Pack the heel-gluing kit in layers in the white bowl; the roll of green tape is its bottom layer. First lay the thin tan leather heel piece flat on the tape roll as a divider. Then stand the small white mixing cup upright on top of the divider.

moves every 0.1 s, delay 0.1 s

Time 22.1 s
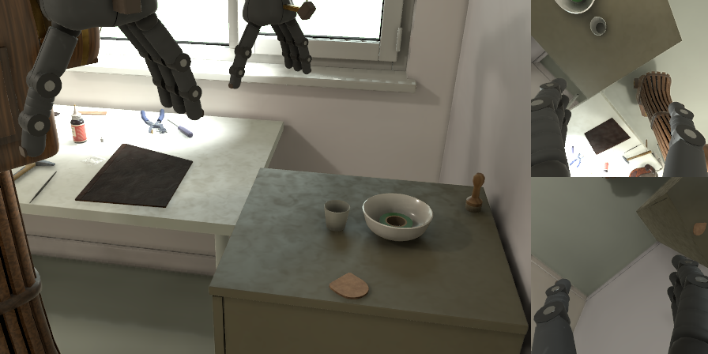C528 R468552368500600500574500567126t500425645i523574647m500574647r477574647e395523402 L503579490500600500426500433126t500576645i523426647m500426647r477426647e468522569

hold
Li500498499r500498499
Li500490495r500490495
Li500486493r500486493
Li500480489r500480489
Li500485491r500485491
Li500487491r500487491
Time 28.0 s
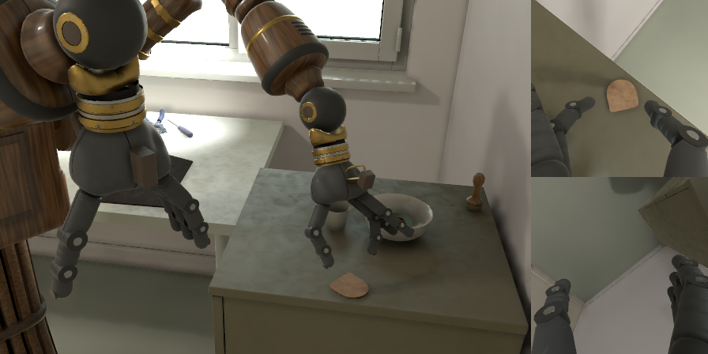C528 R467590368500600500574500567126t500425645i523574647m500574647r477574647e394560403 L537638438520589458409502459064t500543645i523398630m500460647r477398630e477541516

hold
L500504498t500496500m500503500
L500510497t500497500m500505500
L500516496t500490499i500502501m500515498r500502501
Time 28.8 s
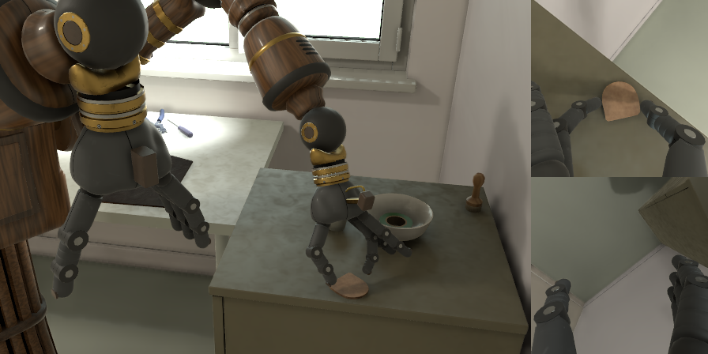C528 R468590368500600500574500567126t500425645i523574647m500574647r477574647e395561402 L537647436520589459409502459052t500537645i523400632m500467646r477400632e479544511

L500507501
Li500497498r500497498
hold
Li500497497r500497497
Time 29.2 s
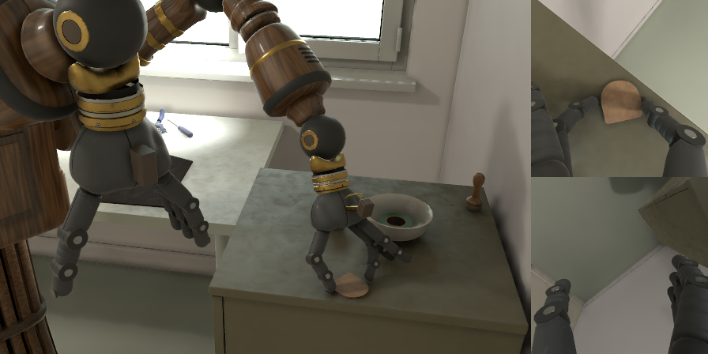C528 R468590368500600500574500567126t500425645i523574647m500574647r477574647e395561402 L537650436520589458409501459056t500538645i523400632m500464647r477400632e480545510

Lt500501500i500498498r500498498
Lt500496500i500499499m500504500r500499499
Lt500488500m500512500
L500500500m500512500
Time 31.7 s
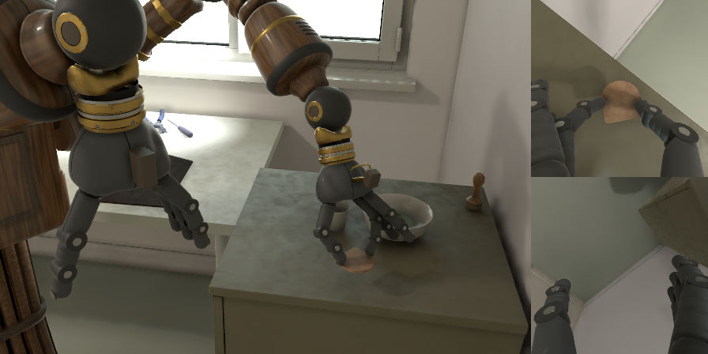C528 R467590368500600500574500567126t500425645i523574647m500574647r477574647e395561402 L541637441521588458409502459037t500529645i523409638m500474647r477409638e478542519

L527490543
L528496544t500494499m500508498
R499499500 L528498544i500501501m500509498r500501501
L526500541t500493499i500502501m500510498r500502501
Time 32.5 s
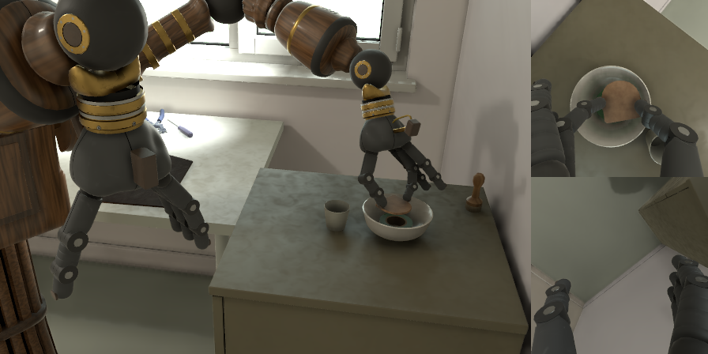C528 R468590368500600500574500567126t500425645i523574647m500574647r477574647e395562402 L563633475520588458409501459037t500529645i523411640m500474647r477411640e482559547

L500499502t500496499i500499499m500506499r500499499
hold
hold
R500499500 L500506500
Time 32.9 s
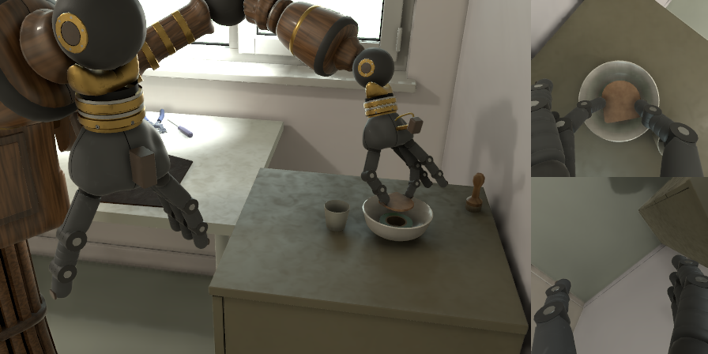C528 R467590368500600500574500567126t500425645i523574647m500574647r477574647e394560403 L564633478520589458409502459037t500529645i523412640m500474647r477412640e482560547

L500513500
L500517501i500499499r500499499
L500517502
L500513501
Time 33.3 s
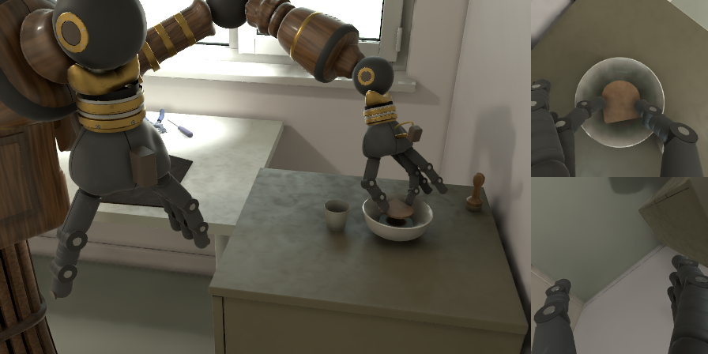C528 R467590368500600500574500567126t500425645i523574647m500574647r477574647e394560402 L564638478520589458409502459037t500529645i523411639m500474647r477411639e483562547

L500508500
L499504500
hold
hold
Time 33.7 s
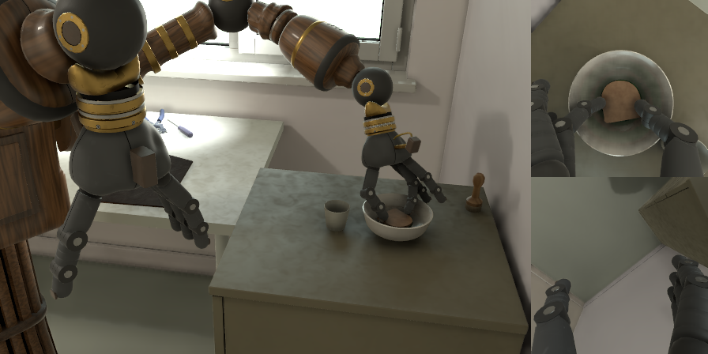C528 R468590368500600500574500567126t500425645i523574647m500574647r477574647e394560402 L564642478520589458409501459037t500529645i523410639m500474647r477410639e484563547

hold
hold
hold
L499498502
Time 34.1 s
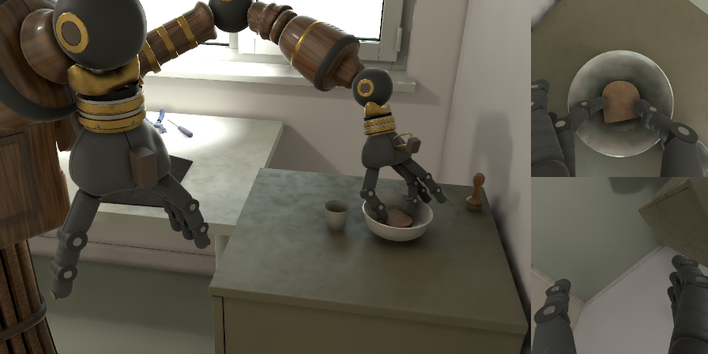C528 R468590368500600500574500567126t500425645i523574647m500574647r477574647e394560402 L564642478520589458409502459037t500529645i523410639m500474647r477410639e484563547

hold
L499499500
R500500498 L500500498
L500500498
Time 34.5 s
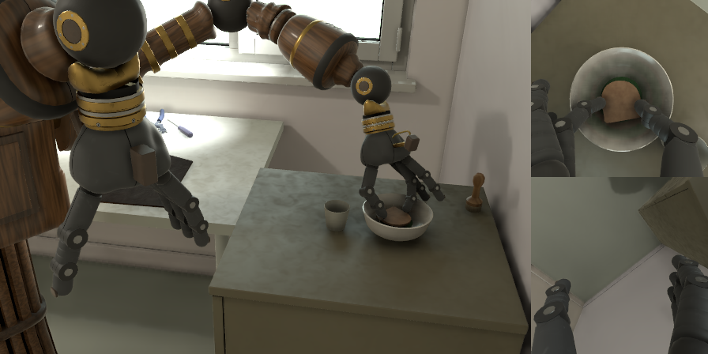C528 R467590368500600500574500567126t500425645i523574647m500574647r477574647e394560403 L564642479520589458409502459037t500529645i523410639m500474647r477410639e484563548

hold
Lt500497499i500498499m500505498r500498499
L499500502t500500499i500493496m500501499r500493496
Lt500503500i500489492m500496500r500489492
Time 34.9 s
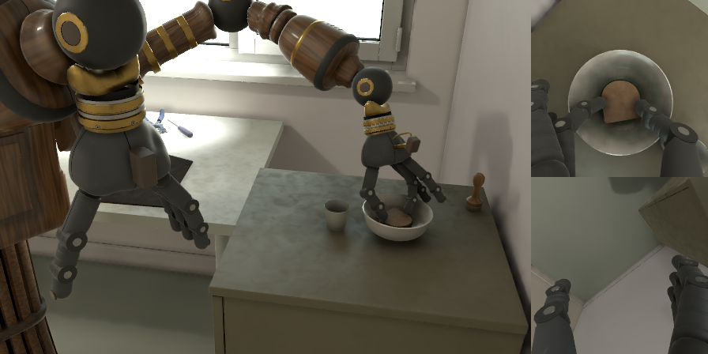C528 R468590368500600500574500567126t500425645i523574647m500574647r477574647e395561402 L564642478520589458409502459037t500529645i523410638m500474647r477410638e484563547

L500500501t500504500i500490492m500494500r500490492
hold
hold
L499495500
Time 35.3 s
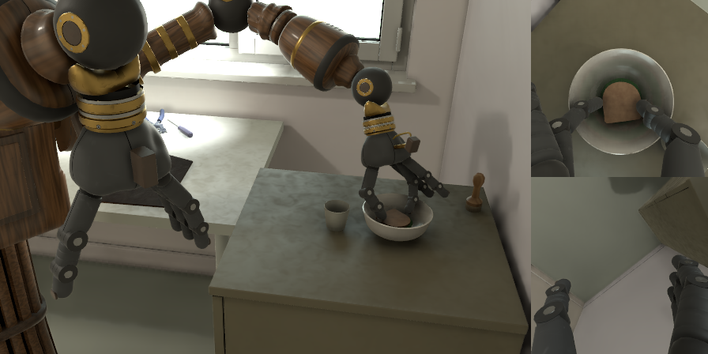C528 R468590368500600500574500567126t500425645i523574647m500574647r477574647e395561402 L564642478520589458409502459044t500532645i523399630m500470647r477399630e484563548

L499489500
L497484501501499500500
L492479501502496501500
L484480501503492502500
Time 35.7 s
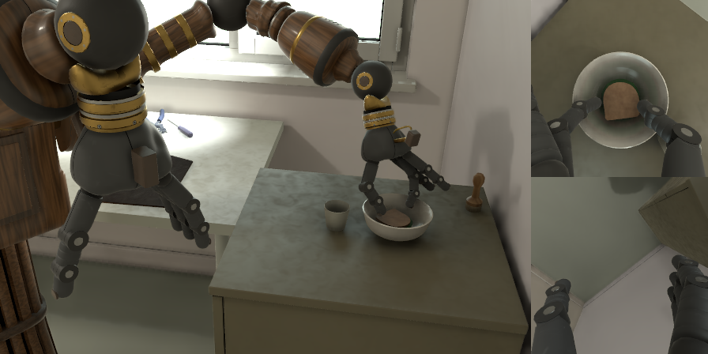C528 R468590368500600500574500567126t500425645i523574647m500574647r477574647e395561402 L564638479521589459409502458046t500533645i523397629m500468647r477397629e483562549

L476484502505488502500
L473491503506486503500
R501501500 L474497503506485504500
L474500503505485505500
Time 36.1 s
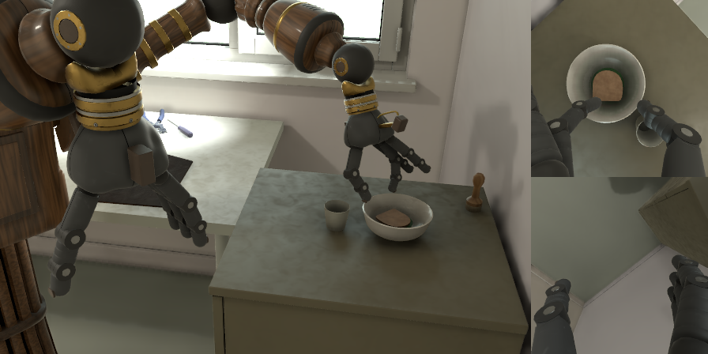C528 R467590368500600500574500567126t500425645i523574647m500574647r477574647e395562402 L554631479524592469417502444046t500533645i523397629m500468647r477397629e479560554

L473499503505485505500
L474499503505486505500
R499499500 L476501502504487504500
L481502501503490504500
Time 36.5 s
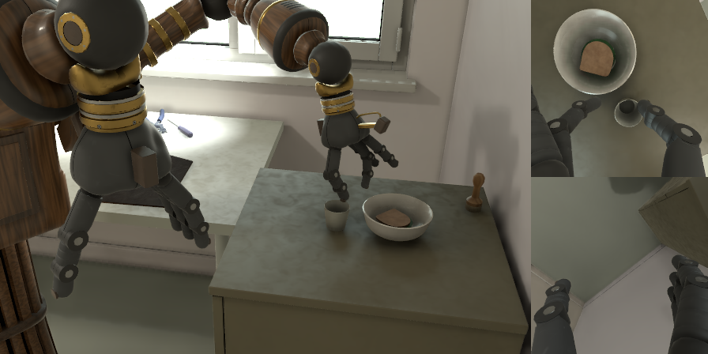C528 R468590368500600500574500567126t500425645i523574647m500574647r477574647e394561402 L543631481523596481432502427046t500533645i523397629m500468647r477397629e477558557

R500500499 L488502500502493503500
L493501500501496502500
hold
hold
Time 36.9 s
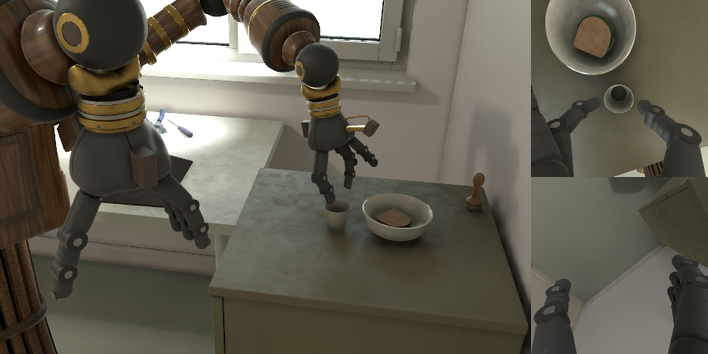C528 R468590368500600500574500567126t500425645i523574647m500574647r477574647e395561402 L537632481521597487441502419046t500533645i523397629m500468647r477397629e476557557

hold
hold
hold
hold
L500500499
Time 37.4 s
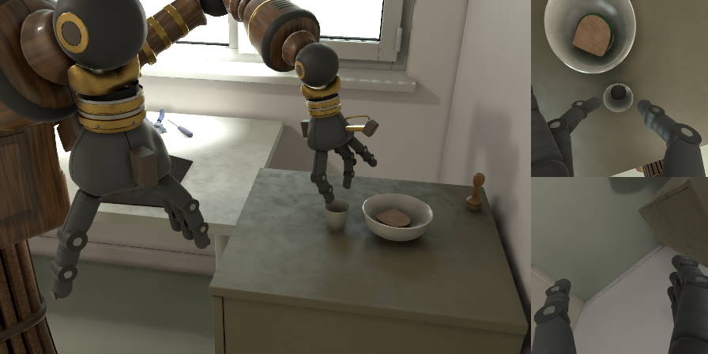C528 R468590368500600500574500567126t500425645i523574647m500574647r477574647e395561402 L536632481520597487441502419046t500533645i523397629m500468647r477397629e476557557

hold
hold
hold
R500499501 L499499501
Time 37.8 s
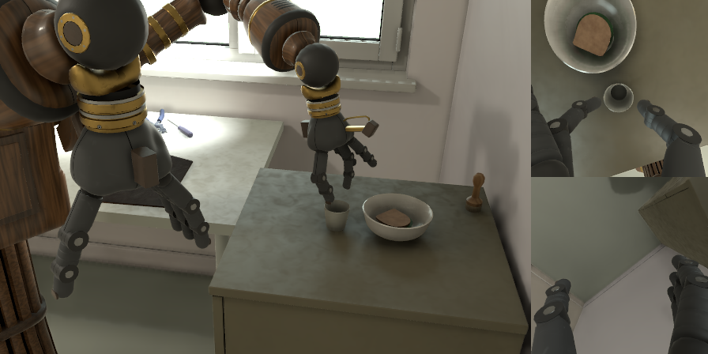C528 R468590368500600500574500567126t500425645i523574647m500574647r477574647e395561402 L536632481520597487441502419046t500533645i523397629m500468647r477397629e476556556

R500500499 L500500499t500504500m500496500
L500505498t500509500m500492500
R499499499 L500511499m500492500
L500516501
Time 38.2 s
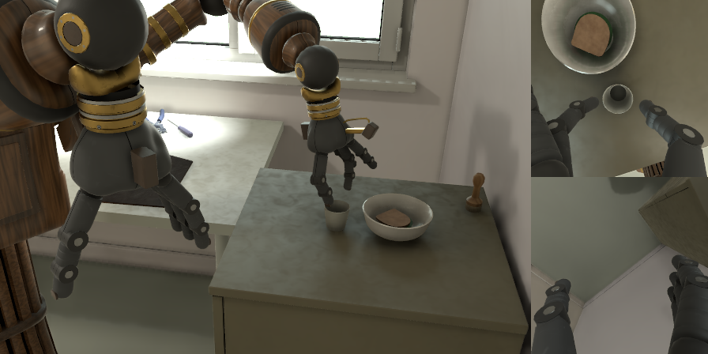C528 R468590368500600500574500567126t500425645i523574647m500574647r477574647e395561402 L536634481520597487441502419056t500537645i523397629m500464647r477397629e476557556

L500520503
L500518502
R501500501 L500513502
L499507501
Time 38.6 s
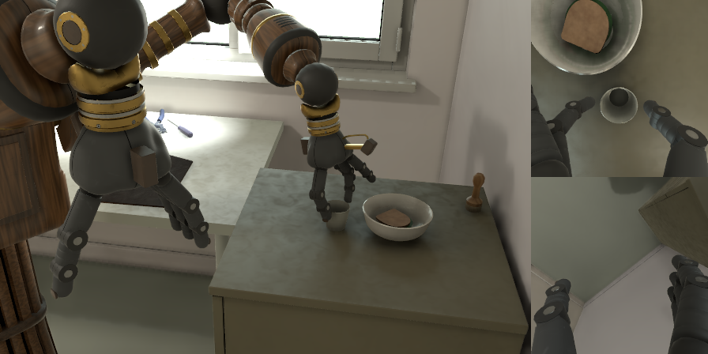C528 R468590368500600500574500567126t500425645i523574647m500574647r477574647e395561402 L537642481520597487441502419063t500541645i523397629m500460647r477397629e478561557

R499500500
hold
hold
Lt500496500m500504500
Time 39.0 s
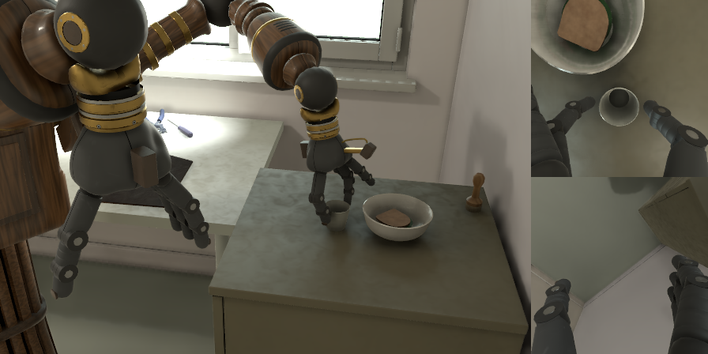C528 R468590368500600500574500567126t500425645i523574647m500574647r477574647e395561402 L537643481520597487441502419063t500541645i523397629m500460647r477397629e479562557

L500501500t500488500m500512500
R499499501 L499500501t500488500m500512500
Lt500499500m500502500
Lt500495499i500503502m500507499r500503502
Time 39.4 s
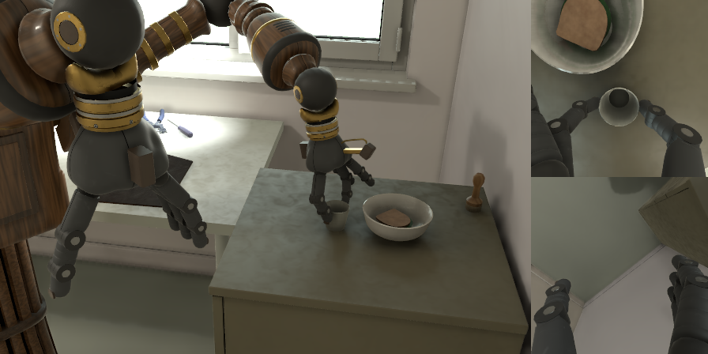C528 R467590368500600500574500567126t500425645i523574647m500574647r477574647e394561402 L536643481520597487441502419045t500532645i523397629m500470647r477397629e479563557

L501500501t500495499i500506505m500508498r500506505
Lt500494499i500506505r500506505
L500498500i500506505r500506505
L499493500t500495499i500506505r500506505
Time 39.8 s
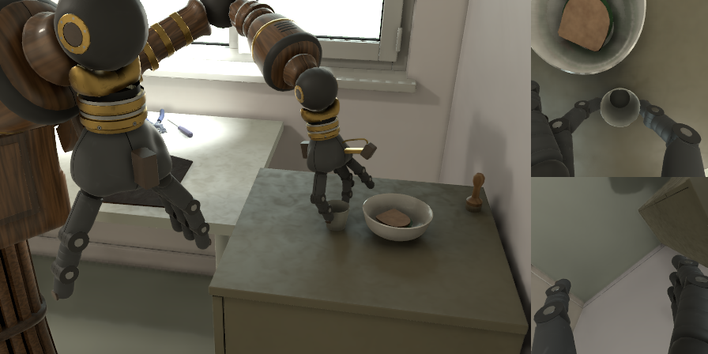C528 R468590368500600500574500567126t500425645i523574647m500574647r477574647e395563402 L537643482520597487441502419041t500531645i523403634m500472646r477403634e479563558

L499487500i500506505r500506505
L501480499i500504503r500504503
L505473498i500500499r500500499
L515470497
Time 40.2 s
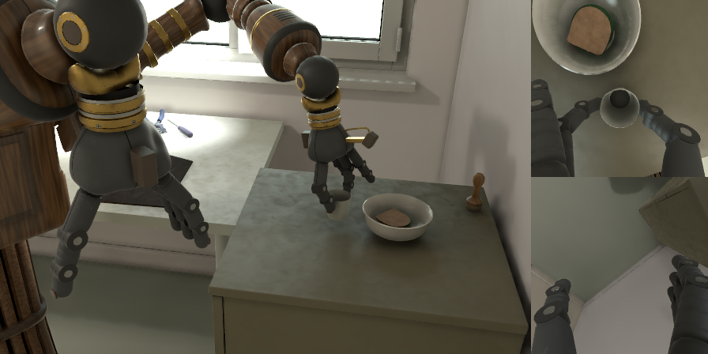C528 R468590368500600500574500567126t500425645i523574647m500574647r477574647e395561402 L537637481520597487441502419040t500530644i523409639m500472646r477409639e477560557

L526471494
L535480492
L540491491
L538499492
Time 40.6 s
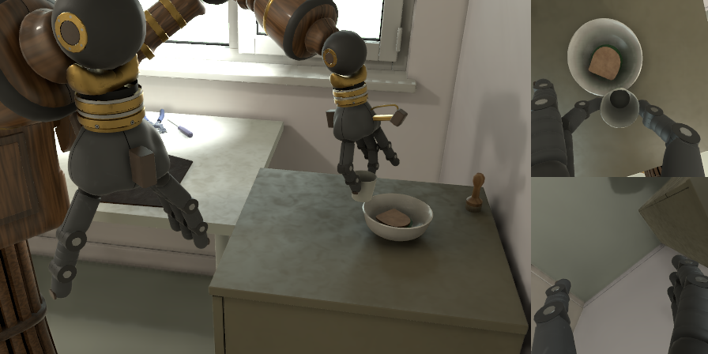C528 R468590368500600500574500567126t500425645i523574647m500574647r477574647e394560402 L550626479520597487441502419040t500530644i523411640m500473646r477411640e476548544

L532501494
R499498501 L523502496
R499499499 L515502495
L507501496
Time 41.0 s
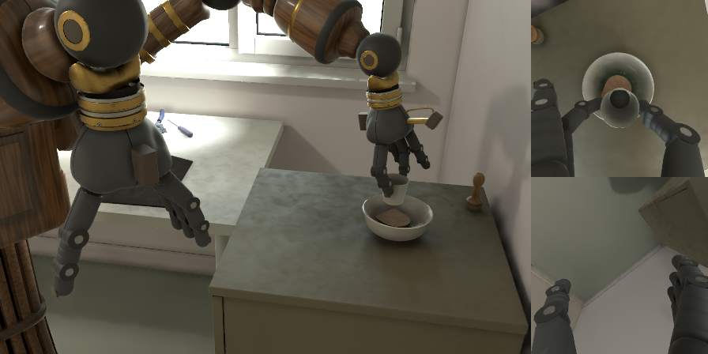C528 R468590368500600500574500567126t500425645i523574647m500574647r477574647e395561403 L563627476520597487441501419040t500530644i523411640m500473646r477411640e481548529

L502500499
hold
hold
hold
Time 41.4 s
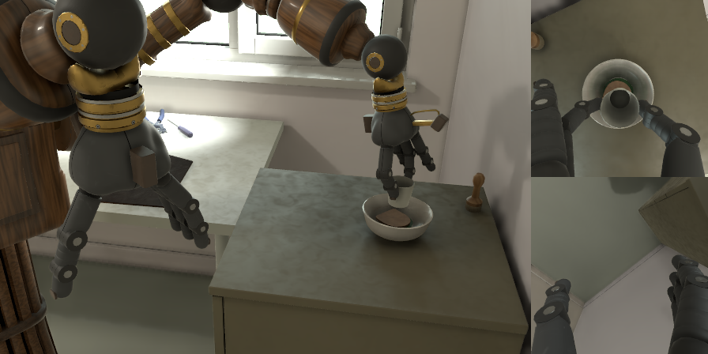C528 R468590368500600500574500567126t500425645i523574647m500574647r477574647e395561402 L564627475520597487441502419040t500530644i523411640m500473646r477411640e482549527

hold
L499500502
hold
L499499502
